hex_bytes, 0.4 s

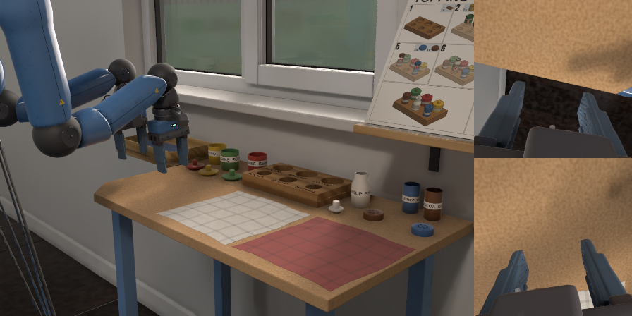R -171 375 1400, 7 100 6, 73 -9 68, 59. L -299 375 1539, 6 100 5, -73 8 -68, 60. Base. Camera 447, 0 25 97, 100 1 0

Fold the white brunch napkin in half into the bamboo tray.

8008008008008008005FF8008008008008008005DC7FC2B17FB
